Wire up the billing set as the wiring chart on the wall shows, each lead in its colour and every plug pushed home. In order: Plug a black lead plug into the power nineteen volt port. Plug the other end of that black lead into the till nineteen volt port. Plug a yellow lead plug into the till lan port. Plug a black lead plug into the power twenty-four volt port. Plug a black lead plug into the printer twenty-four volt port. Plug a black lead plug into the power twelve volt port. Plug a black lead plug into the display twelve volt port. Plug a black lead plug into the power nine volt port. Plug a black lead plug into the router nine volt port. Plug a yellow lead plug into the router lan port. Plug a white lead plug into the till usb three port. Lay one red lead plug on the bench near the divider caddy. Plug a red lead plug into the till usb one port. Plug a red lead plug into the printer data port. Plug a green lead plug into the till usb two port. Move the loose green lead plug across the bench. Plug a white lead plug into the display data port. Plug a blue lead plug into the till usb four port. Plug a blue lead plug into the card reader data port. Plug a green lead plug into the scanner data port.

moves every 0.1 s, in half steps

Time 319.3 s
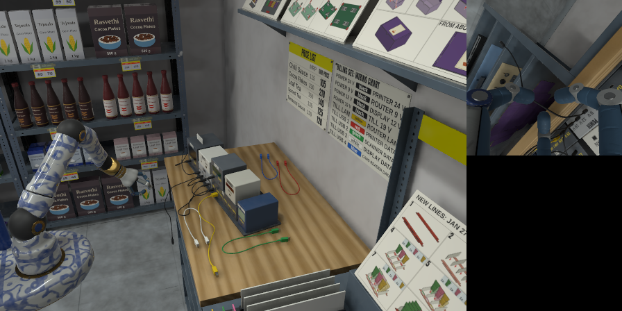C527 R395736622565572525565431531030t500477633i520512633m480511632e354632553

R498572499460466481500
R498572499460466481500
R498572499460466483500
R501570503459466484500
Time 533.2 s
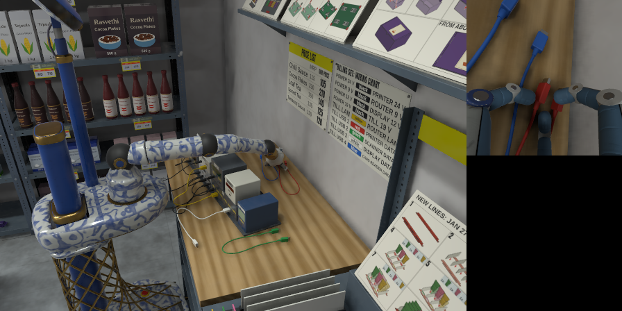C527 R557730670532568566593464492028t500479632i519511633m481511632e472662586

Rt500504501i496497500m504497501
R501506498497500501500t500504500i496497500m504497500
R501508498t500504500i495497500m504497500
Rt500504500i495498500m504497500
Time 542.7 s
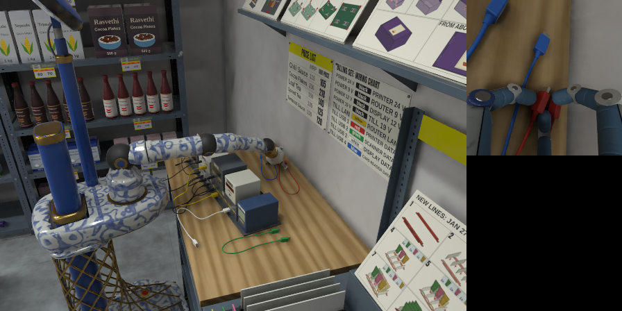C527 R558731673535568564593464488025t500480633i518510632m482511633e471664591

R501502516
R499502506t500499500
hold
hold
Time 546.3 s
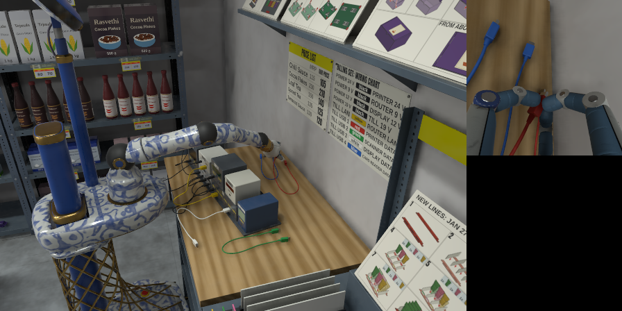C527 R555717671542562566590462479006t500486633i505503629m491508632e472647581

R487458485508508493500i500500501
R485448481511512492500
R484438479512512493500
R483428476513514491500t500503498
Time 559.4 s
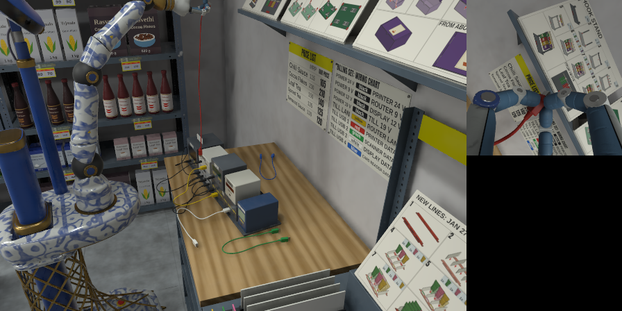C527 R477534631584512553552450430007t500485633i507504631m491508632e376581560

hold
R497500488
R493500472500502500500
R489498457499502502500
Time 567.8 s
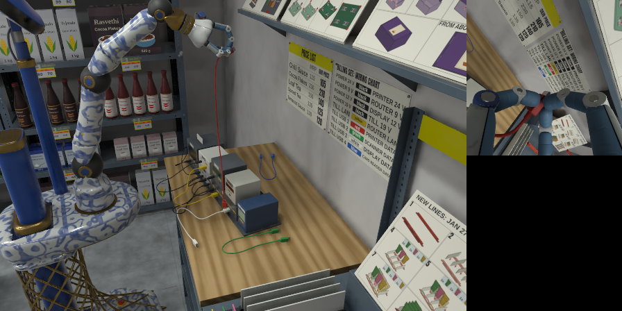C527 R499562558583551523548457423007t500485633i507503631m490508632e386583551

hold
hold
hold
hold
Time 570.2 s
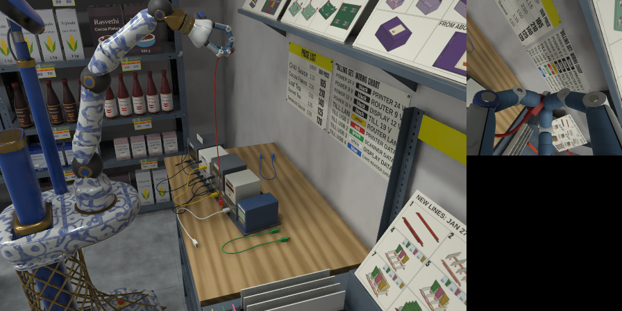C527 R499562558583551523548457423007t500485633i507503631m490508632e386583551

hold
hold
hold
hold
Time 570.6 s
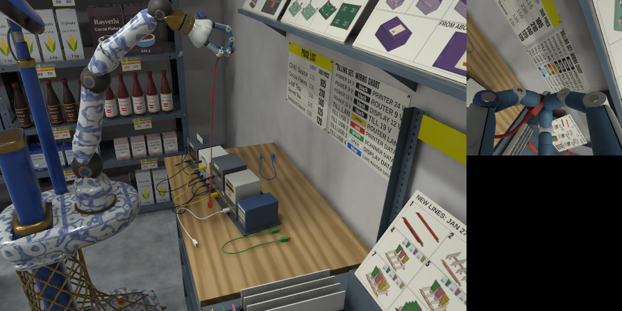C527 R499562558583551523548457423007t500485633i507503631m490508632e386583551

hold
Rt500504497i501500501
hold
hold
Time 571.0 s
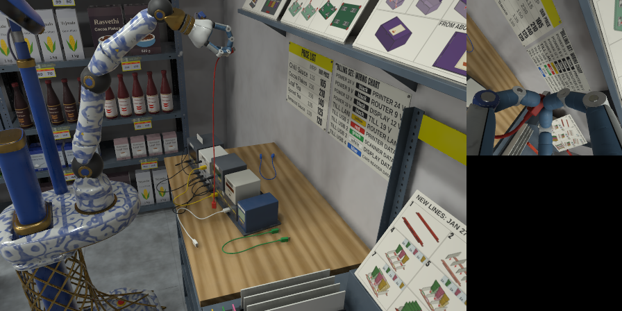C527 R499562558583551523548457423007t500485633i507503631m490508632e386583551

hold
hold
hold
hold
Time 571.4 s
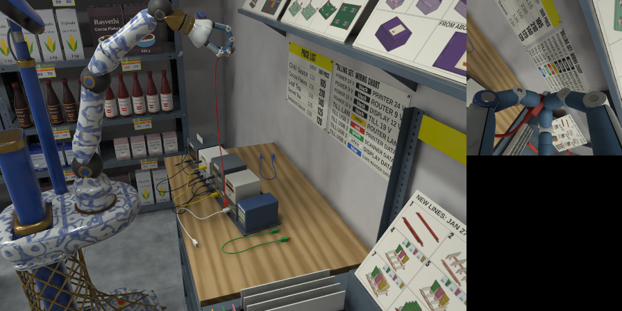C527 R499562558583551523548457423007t500485633i507503631m490508632e386583551

R497516496499498502500
R496534494500498504500
R491548491498498508500
R491562487497496510500t500505497i499500500m504495497
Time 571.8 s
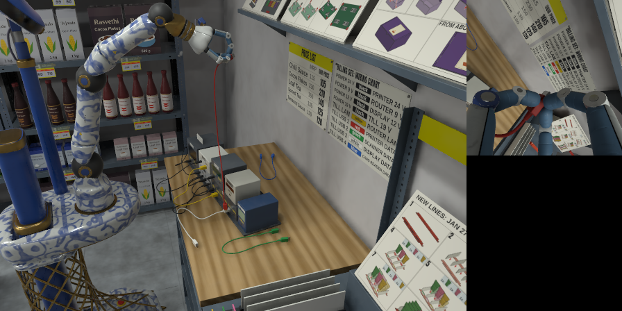C527 R498569557581554524550458424007t500485633i507503631m490508632e381581551

R490570475497496510500t500504497i500500499
R489574462497496510500t500505497i499500499
R490568451496496509500i499499499m505495496
R493562441496496509500m505494496
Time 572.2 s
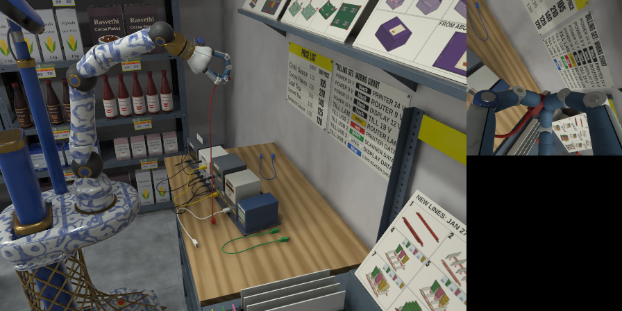C527 R496584549576560525555460427007t500486633i507503630m491508632e375580549

R493558435498496508500
R494558433498498508500i500500501m504495496
R496558434497498507500t500504498i501501502m503495497
R497558437497498505500t500504497
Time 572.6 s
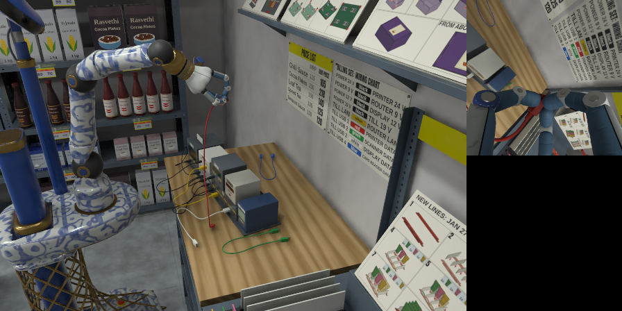C527 R494598535572564526559462429007t500486633i507503631m491508632e376580548

R497560437498500504500i501501501
R497560437498500504500
R497562437498500504500
R499562437498500504500
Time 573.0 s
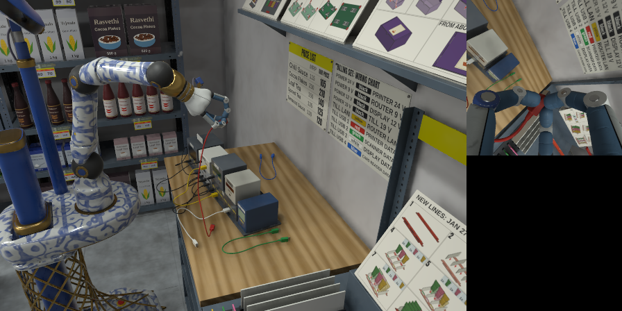C527 R493612520571566526560463430007t500486633i508504631m491508632e380581546

R501560438
R503560437499502502500
R506562436
R508562437501500498500
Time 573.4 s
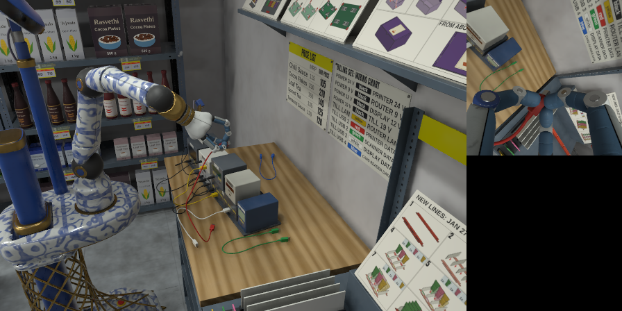C527 R494625507570567525561463429007t500486633i508504631m491508632e387583542

R510562438501500494500
R511562439501500494500
R515562441501502494500
R519564442502502492500
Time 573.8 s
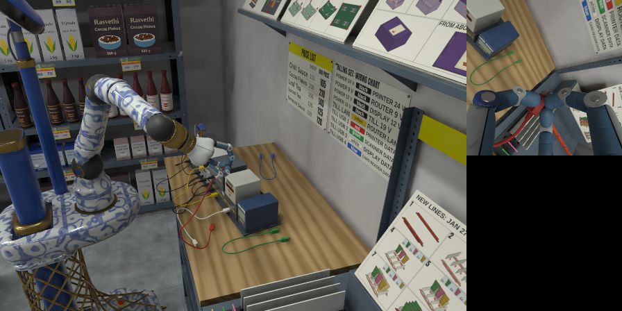C527 R497639493572564526559462429008t500486633i508504632m491508632e396587535

R527564449503502493500t500504498i499499500
R535564455503502493500i498499499m503494496
R545564462502504492500
R550564469502504492500t500505497i498499498m504494495
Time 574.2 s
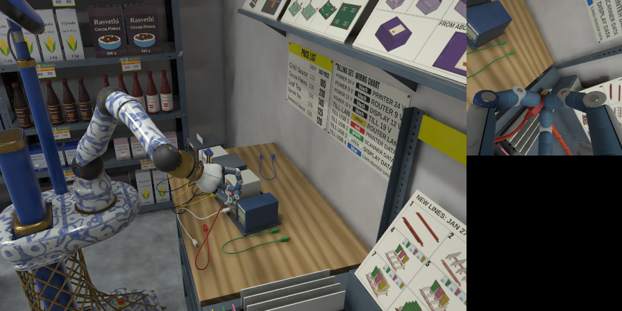C527 R504654483576559526556460427007t500485633i507504631m491508632e406595527

R557562478501504494500
R559562488501506494500
R560564500501506494500i499500500
R561562511501504494500
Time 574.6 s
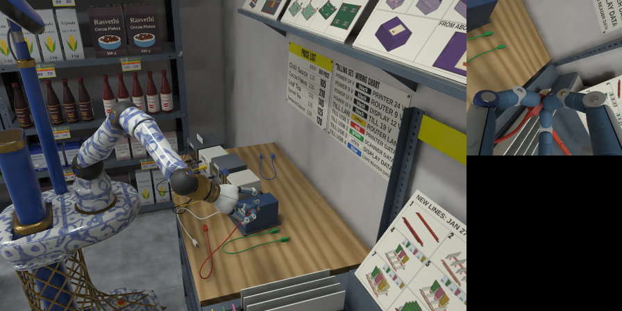C527 R517668479579556525552459425006t500486633i506503630m491508632e416605521

R562560519500504496500
R560560522
R559560524499504497500
R559562526500504496500
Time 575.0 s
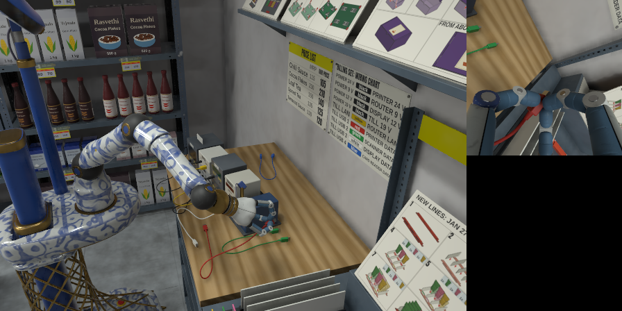C527 R530682483581554523550458424006t500486633i506503630m491508632e425615519

R556564527501506498500e539550507
R553564528501506498500i501500501e537550511
R552562531499506497500
R547558531498506499500
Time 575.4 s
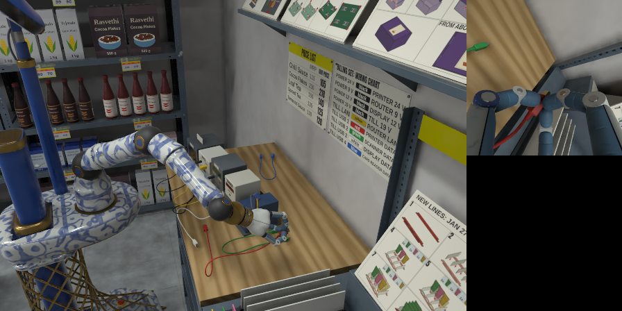C527 R542696488582553521547458422006t500486633i506503630m491508632e432627520

R538548527500504500500
R528536520500504500500
R516518512
hold
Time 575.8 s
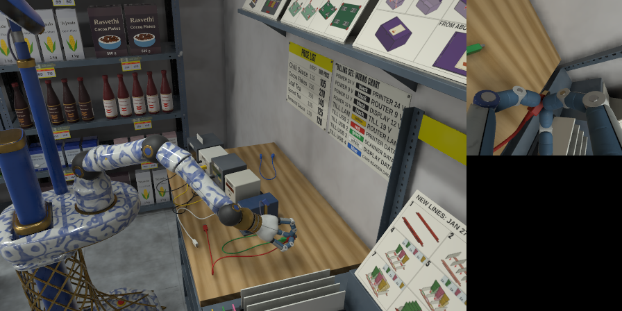C527 R548705492582554518545458421006t500486633i506503630m491508632e436633522

Rt500504498i502501502m503494497
Rt500504497
hold
Rm502495498
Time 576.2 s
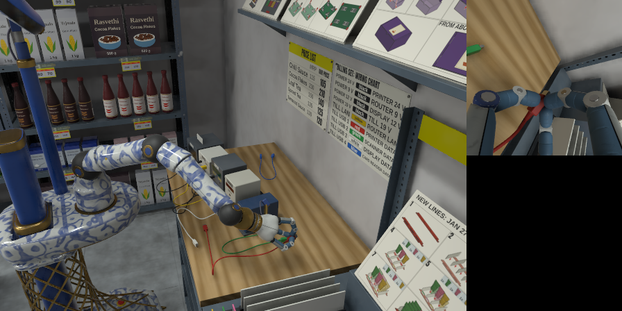C527 R548705493582554518545458421008t500485633i508504632m491508632e436633522

R502508501t500503498
R506522505504500502500i499500499m502496498
R511538510506500505500
R514550513507502508500
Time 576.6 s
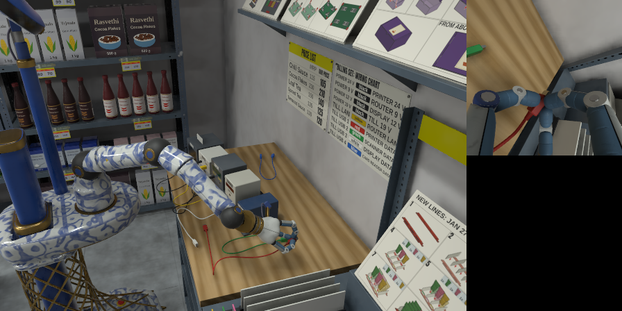C527 R549709494581555520546461420008t500485633i508504631m491508632e438637521

R515554516507502508500
R513552515506500505500
R510546511508500506500
R509542509510502507500
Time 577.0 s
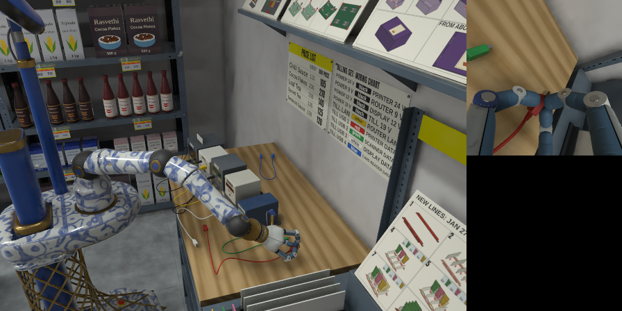C527 R552721497578558522547468418007t500485633i507504631m491508632e441648521

R510538507509502504500
R507532503510500503500
R504522502511500501500
R502518501511500501500
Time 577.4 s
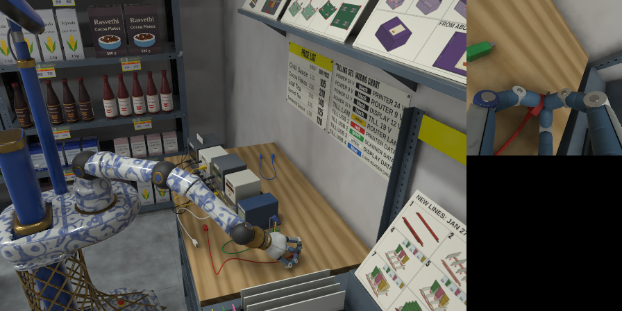C527 R554728498577558526547476415007t500485633i507504631m491508632e441658519

R502516501508500502500
R502512501504500500500
R499508502503500499500
hold
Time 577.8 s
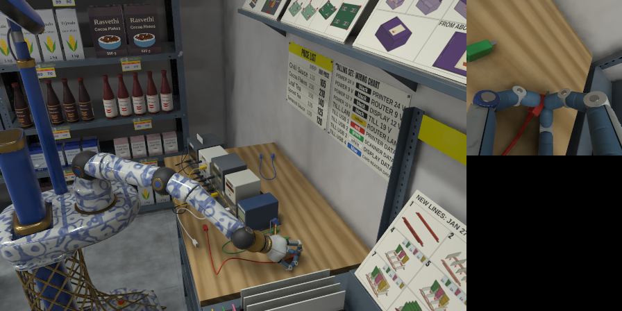C527 R554730498577557529547479414007t500486633i507504631m491508632e441662518

R500504500502500501500
R502502501t500504498m501494498
Ri499499499m501494497
Rt500505497i498499498m502493497
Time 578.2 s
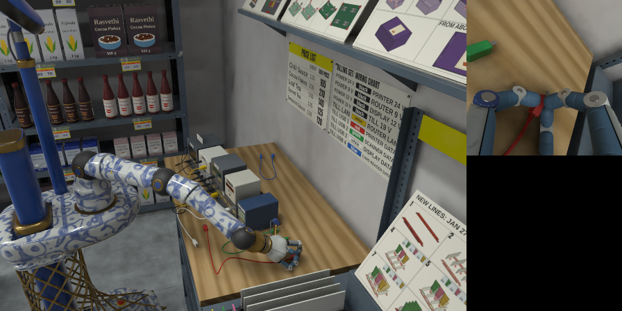C527 R554730498577557529547480414007t500486633i507504631m492508632e441663518

Rt500504497m502495497
Rt500502499i499500500m501498499
Rt500499500i501501501m499500500
Rt500498500i502501501m498501500
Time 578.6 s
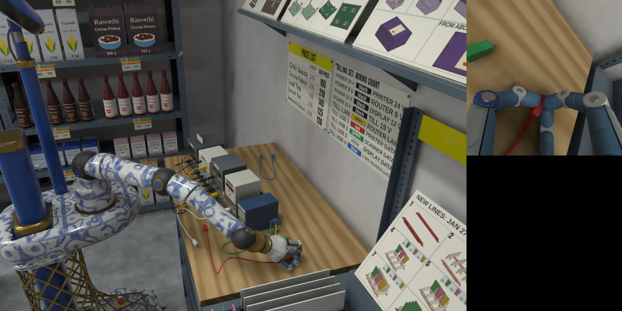C527 R554730498577557529547480414006t500486633i506504630m492509632e441663518

Rt500497500i503502501
Rt500497500i503502501m496501501
Rt500495500i506503500m493503501
Rt500495500i509505501m488504502
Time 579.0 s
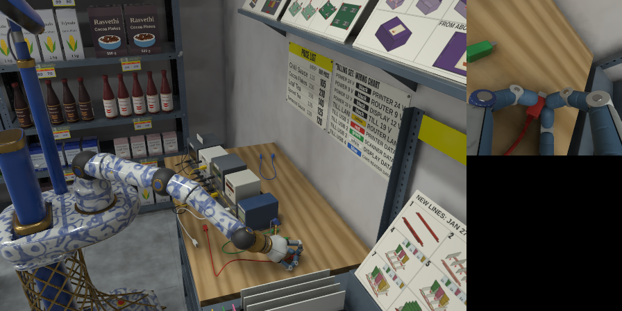C527 R554730499577557529547480414013t500481633i510506631m492509631e441663518

Rt500497500m486504502
Rm486503503
Rm486502504
Ri501501500m486502504
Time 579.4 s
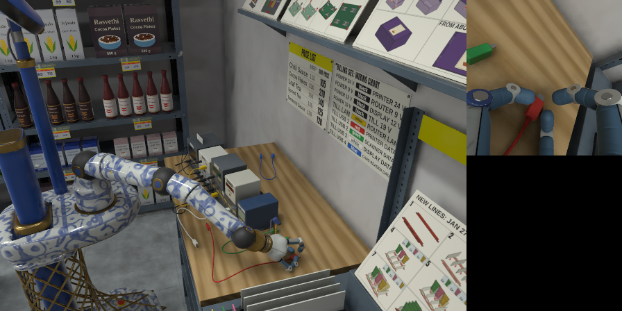C527 R554730499577557529548480414024t500478633i518510632m487512630e441663518

Rm486501505
Rm485501505
R497506496m485500505
R497504496m484500505
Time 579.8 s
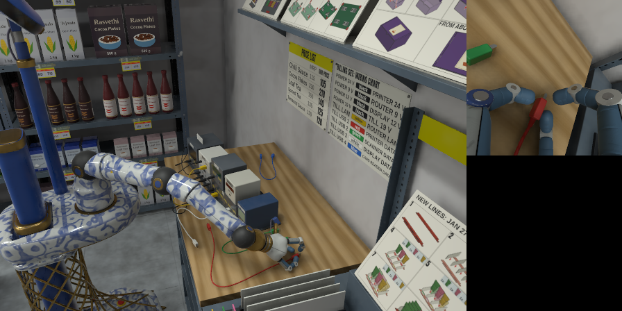C527 R554729499577557529548480414025t500478633i518511632m485512631e441662518

R497500496500500500500m484499505
R499490497494500499500
R499480497486500498500m487499504
R495474497482500500500
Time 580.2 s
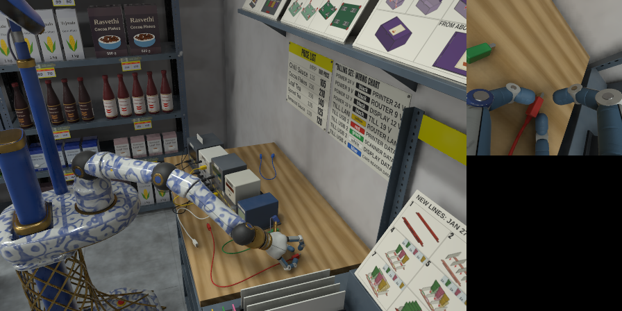C527 R554727498577558526548474416033t500478633i518511632m471511635e441657520

R491468500483500507500m504500499
R489466499484500510500m510500497
R491468500484500510500m511500497
R494480499489500508500
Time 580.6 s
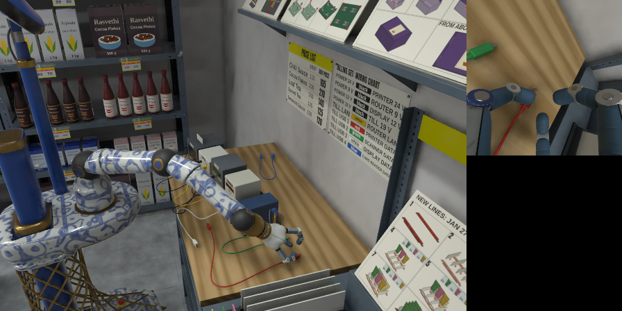C527 R552720498573565518549466420029t500478633i518511632m478511634e442647525

hold
R501498498
hold
R496498500500498500500
